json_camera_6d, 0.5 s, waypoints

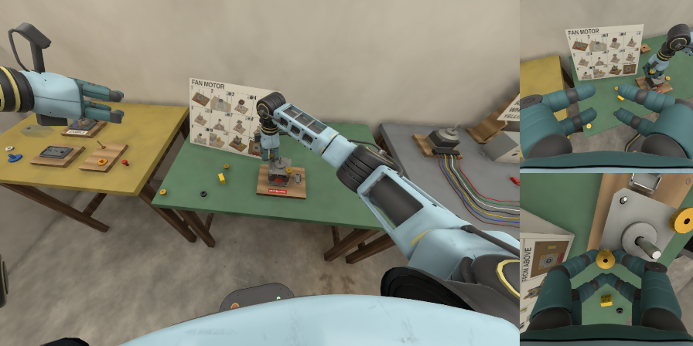R 33 -63 689, 0 60 80, 20 78 -59, 16, tips 19 -16 131, 19 15 130, -19 5 127, -19 -4 126. L -302 -152 376, 35 -24 90, 90 34 -26, 24, tips 19 20 109, 19 -20 109, -19 -20 109, -19 20 109. Base. Camera 1443, 0 -61 -79
{"right": {"position": [0.033, -0.063, 0.689], "rotation": [0.981, -0.155, 0.119, 0.195, 0.781, -0.593], "gripper": 0.016, "thumb": [0.019, -0.016, 0.131], "index": [0.019, 0.015, 0.130], "middle": [-0.019, 0.005, 0.127], "ring": [-0.019, -0.004, 0.126]}, "left": {"position": [-0.302, -0.152, 0.376], "rotation": [0.244, -0.909, -0.339, 0.904, 0.340, -0.261], "gripper": 0.024, "thumb": [0.019, 0.020, 0.109], "index": [0.019, -0.020, 0.109], "middle": [-0.019, -0.020, 0.109], "ring": [-0.019, 0.020, 0.109]}, "base": [0.000, 0.000, 0.000]}

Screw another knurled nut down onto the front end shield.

{"right": {"position": [0.033, -0.068, 0.692], "rotation": [0.998, 0.052, -0.036, -0.064, 0.795, -0.603], "gripper": 0.001, "thumb": [0.018, 0.008, 0.118], "index": [0.019, -0.019, 0.109], "middle": [-0.019, -0.017, 0.112], "ring": [-0.019, 0.017, 0.112]}, "left": {"position": [-0.301, -0.153, 0.375], "rotation": [0.244, -0.909, -0.339, 0.904, 0.340, -0.261], "gripper": 0.024, "thumb": [0.019, 0.020, 0.109], "index": [0.019, -0.020, 0.109], "middle": [-0.019, -0.020, 0.109], "ring": [-0.019, 0.021, 0.109]}, "base": [0.000, 0.000, 0.000]}
